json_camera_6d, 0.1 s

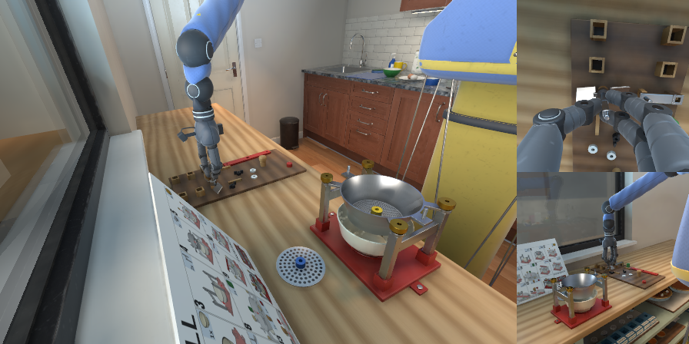R -146 -1 801, 6 87 49, -46 -42 79, 0, tips 0 -11 176, 15 13 178, -15 6 176. Base. Camera 455, -6 -87 -49
{"arm": {"position": [-0.146, -0.001, 0.801], "rotation": [-0.888, 0.272, -0.370, -0.455, -0.415, 0.788], "gripper": 0.000, "thumb": [0.000, -0.011, 0.176], "index": [0.015, 0.013, 0.178], "middle": [-0.015, 0.006, 0.176]}, "base": [0.000, 0.000, 0.000]}

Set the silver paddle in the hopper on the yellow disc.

{"arm": {"position": [-0.147, -0.017, 0.791], "rotation": [-0.888, 0.272, -0.370, -0.455, -0.415, 0.788], "gripper": 0.001, "thumb": [0.000, -0.003, 0.172], "index": [0.015, 0.003, 0.174], "middle": [-0.015, 0.004, 0.175]}, "base": [0.000, 0.000, 0.000]}
